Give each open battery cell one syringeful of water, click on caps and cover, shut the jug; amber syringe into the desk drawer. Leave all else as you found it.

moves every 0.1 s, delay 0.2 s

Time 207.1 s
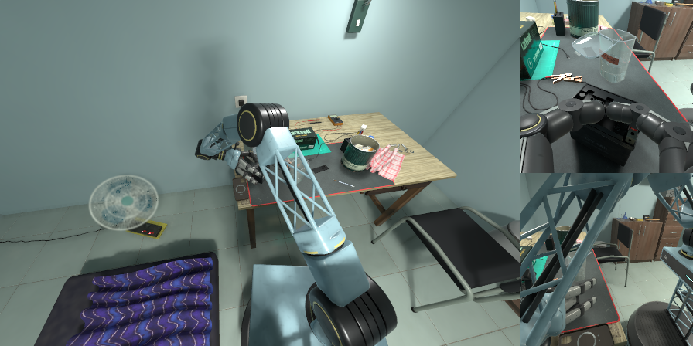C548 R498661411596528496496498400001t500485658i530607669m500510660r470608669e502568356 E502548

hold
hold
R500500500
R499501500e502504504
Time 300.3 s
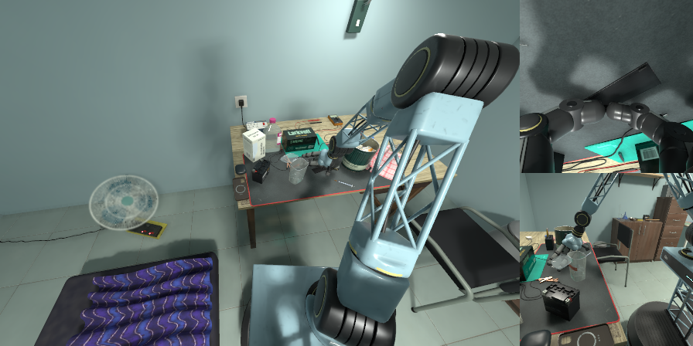C548 R593683426505592539406491533000t500486658i530621660m500510660r470621660e580528329 E502548

R500497500i500495504r500493505
R500496500m500498499r500493505
R500496500r500494504
hold
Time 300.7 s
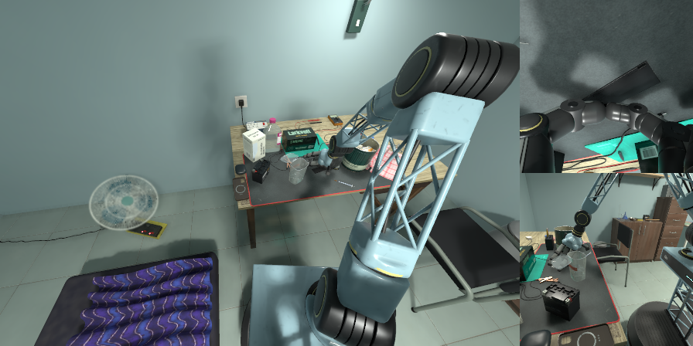C548 R593682426505592539406491533000t500488657i530615665m500508659r470613666e580527328 E502548

Rr500497502
Ri500499501
hold
Ri500499500
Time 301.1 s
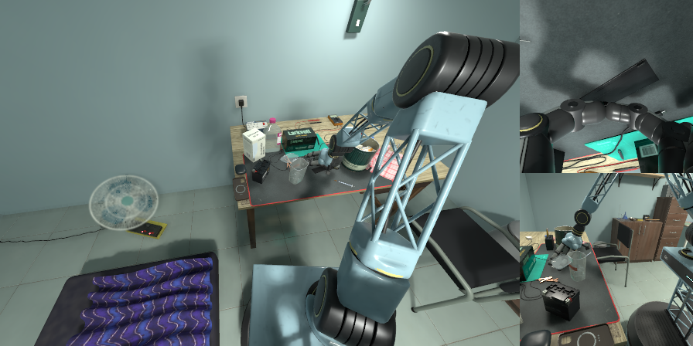C548 R593682426505592539406491533000t500488657i530614666m500508659r470608669e580527328 E502548

Rt500499500i500502498m500500499r500504497
Rt500496500i500509492m500505500r500512492
Rt500494501m500508501r500515489
Ri500510492r500512491
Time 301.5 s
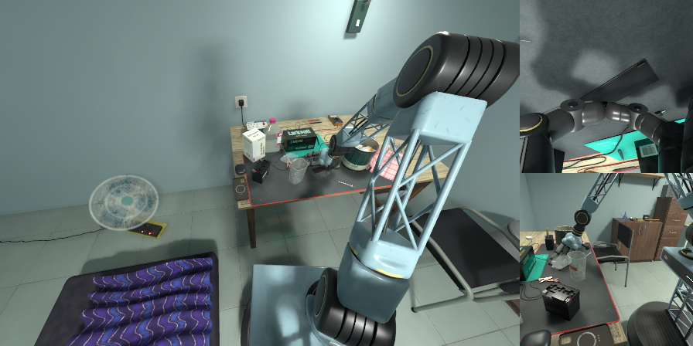C548 R593682426505592539406491533000t500487657i530612667m500509659r470613666e580527328 E502548

hold
Ri500504496
Ri500505496
R500500500500501500500
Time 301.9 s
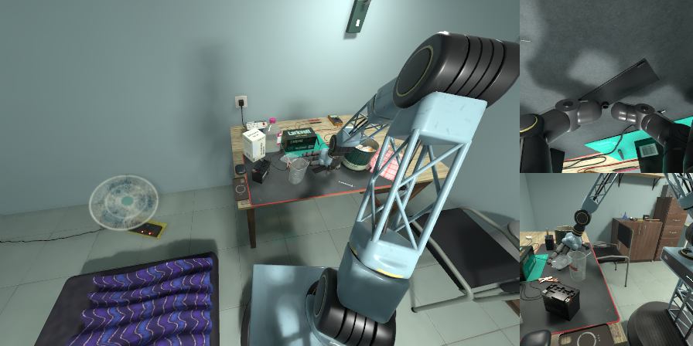C548 R593682426505592539406491533011t500482658i530618663m500516660r470624657e580527328 E502548

R500497500500506499500i500508493
R499494501500512499500i500505496e470496504
R497493502499516498500e463496506
R498495502499518498500e461499508
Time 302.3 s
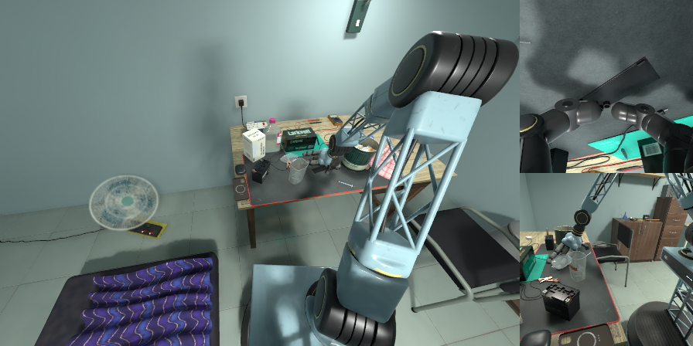C548 R593681426509592539409492540011t500482658i530624658m500516660r470625657e574526329 E502548

R499497502499517498500e462501509
R499498502499514498500
R500499502500510499500
R499500501500505499500
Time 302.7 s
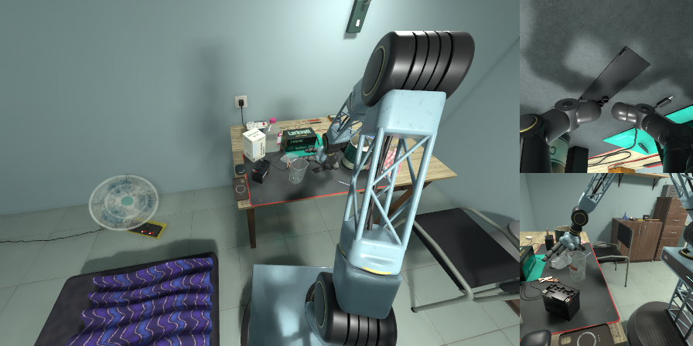C548 R593680427519592534420494560011t500482658i530624657m500516660r470625657e561526332 E502548

hold
hold
hold
R500507500
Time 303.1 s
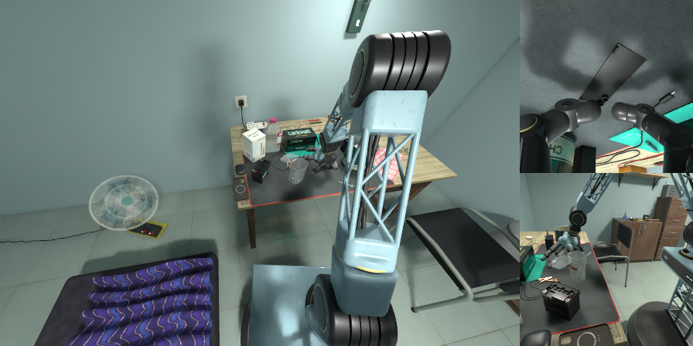C548 R592680427521592534423494563011t500482658i530624657m500516660r470625657e558527333 E502548

R500513500
R500511500
R500504499
hold
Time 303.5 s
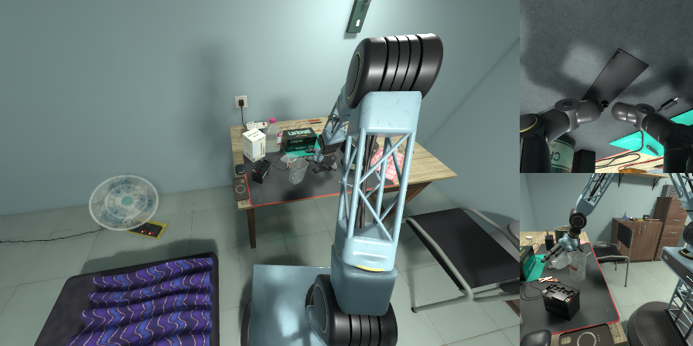C548 R592683427521592533423495563011t500482658i530624657m500516660r470625657e557529335 E502548

hold
hold
R500500500
R500502501
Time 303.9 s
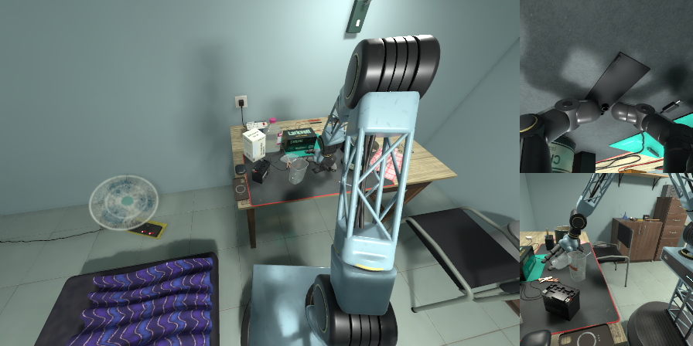C548 R592683427521592534423495563011t500482658i530624657m500516660r470625657e557528335 E502548

R500504500
R500504500
R500500500
hold
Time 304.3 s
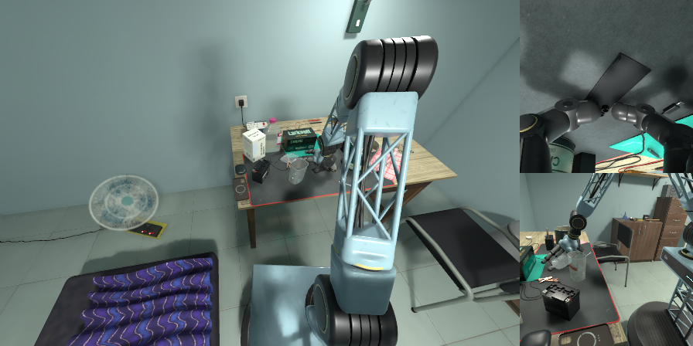C548 R592684427521592534423495563011t500482658i530624657m500516660r470625657e557529336 E502548

hold
hold
hold
hold
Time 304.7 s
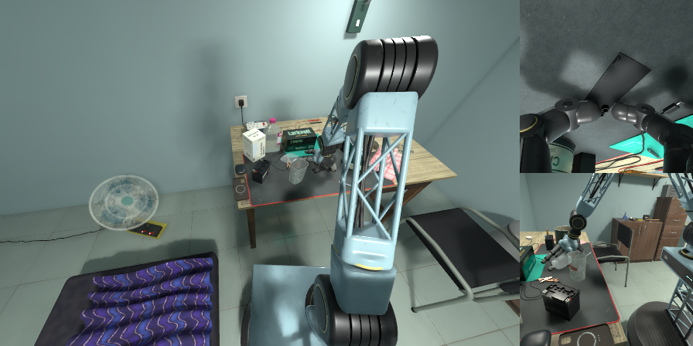C548 R592684427521592534423495563011t500482658i530624657m500516660r470625657e557529336 E502548

Rt500501500m500499500
Rt500505500m500495500
hold
Rt500504500m500495500
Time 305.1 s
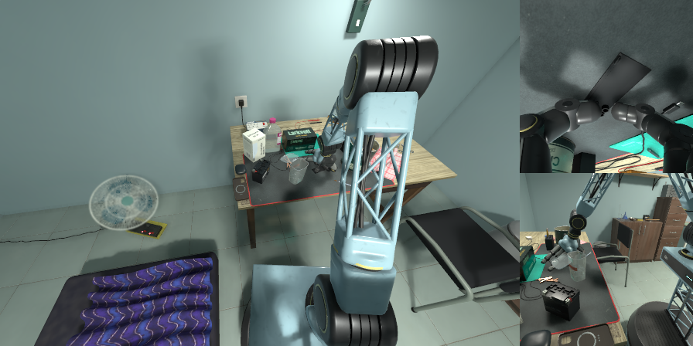C548 R592684427521592534423495563008t500483658i530624657m500515660r470625657e557529336 E502548

Rt500504500m500495500
Rt500504500m500495500
Rt500500499i500499501m500497498r500499501
Rt500500498i500495504m500496496r500493506
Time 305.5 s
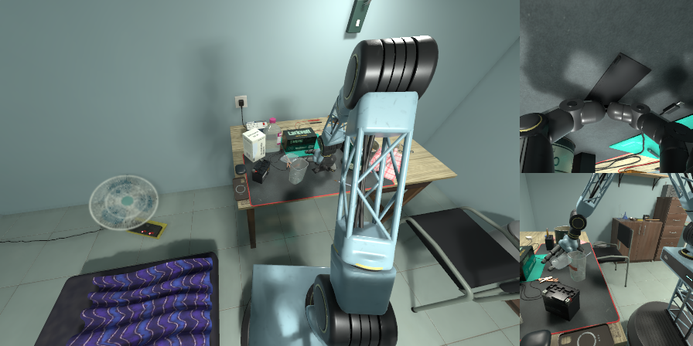C548 R592684427521592534423495563001t500487658i530624657m500511662r470625657e557529336 E502548

R500500500i500493506
Ri500493506m500497498r500492506
R500498499t500502499i500492506r500492506
R500497499i500494505r500492505
